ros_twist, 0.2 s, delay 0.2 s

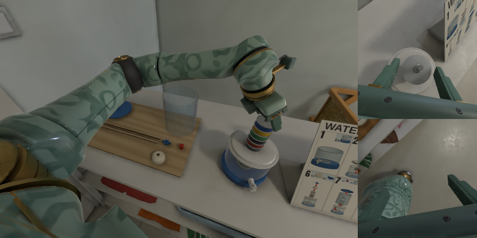R 296 -386 736, 0 0 -100, -13 -99 0, 110. L 558 27 1052, 42 -38 -82, -67 -74 0, 65. Base. Head 36 42. Camera 151 49 1335, 60 44 -67, 59 -81 0

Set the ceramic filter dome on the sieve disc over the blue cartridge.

right_twist: {linear: {x: 0.000, y: 0.000, z: 0.000}, angular: {x: 0.00, y: 0.00, z: 0.00}}
right_gripper: {position: 0.110}
left_twist: {linear: {x: -0.042, y: 0.044, z: 0.070}, angular: {x: 0.00, y: 0.00, z: 0.00}}
left_gripper: {position: 0.065}
cmd_vel: {linear: {x: 0.000, y: 0.000}, angular: {z: 0.00}}
head: {pan: 0.00, tilt: 0.00}
